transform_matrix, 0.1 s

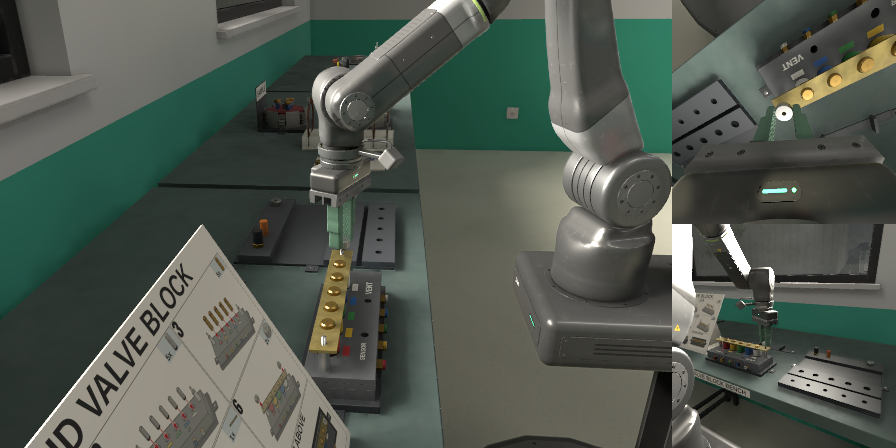R 487 65 932, 0 0 -100, 41 91 0, 24. Base. Camera 413 902 1316, 9 -91 -40, -100 -9 -1
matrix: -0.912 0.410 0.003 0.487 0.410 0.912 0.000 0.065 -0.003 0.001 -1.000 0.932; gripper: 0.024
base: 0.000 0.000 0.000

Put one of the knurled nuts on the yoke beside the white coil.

matrix: -0.912 0.410 0.004 0.487 0.410 0.912 0.000 0.065 -0.003 0.001 -1.000 0.929; gripper: 0.000
